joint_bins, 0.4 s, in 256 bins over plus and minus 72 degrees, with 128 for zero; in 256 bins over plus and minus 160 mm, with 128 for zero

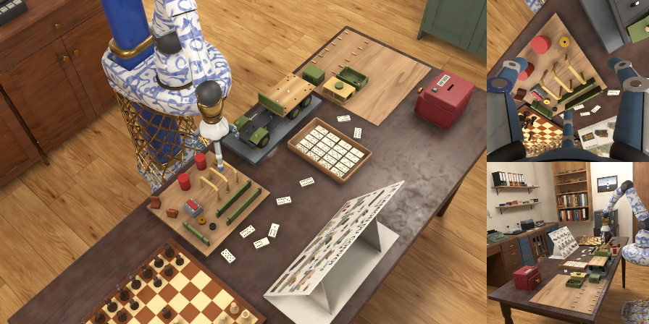R joints 21 19 -5 121 2 40 -47, 401 -164 159, 0 -1 -100, 94 34 -1, 133, tips 0 -75 147, 64 37 147, -64 37 148. Torso joints 529. Base. Camera 1156 -804 1398, -42 42 -80, 76 65 -6

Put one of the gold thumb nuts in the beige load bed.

123 127 122 137 132 120 154 186 128 133 128 118 123 128 137 122 128 128 128 128 128
